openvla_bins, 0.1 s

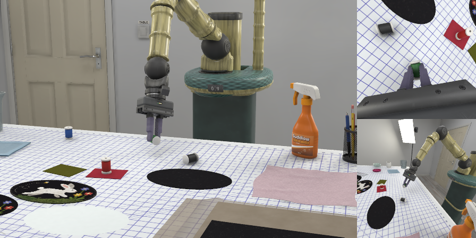R -77 59 1588, -4 98 -19, -81 -14 -57, 16. Camera 470, -1 -97 -22

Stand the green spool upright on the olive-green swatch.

121 128 124 126 116 137 26
